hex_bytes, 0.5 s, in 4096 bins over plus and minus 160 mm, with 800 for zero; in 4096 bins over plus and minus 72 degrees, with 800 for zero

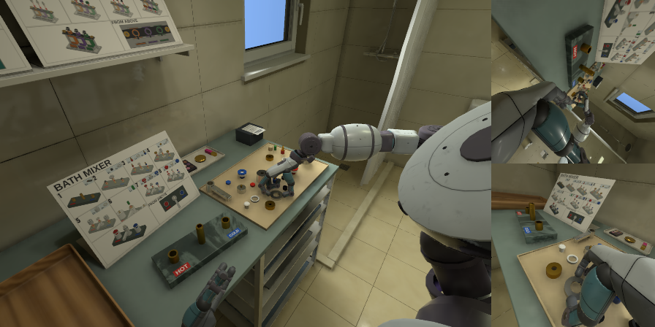R 116 693 782, -4 94 -33, -99 0 14, 28, tips 24 25 134, 25 91 135, 8 55 81. L -59 532 334, 51 -52 68, 4 -78 -63, 119, tips 21 14 152, 30 -130 154, 6 -130 154. Base. Camera 1504, -1 56 83, 100 1 0

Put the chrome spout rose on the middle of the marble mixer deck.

9648876148018007F2E3A80080080080080080080980A7E1800800800800800800000800800800800800800800800800800800800
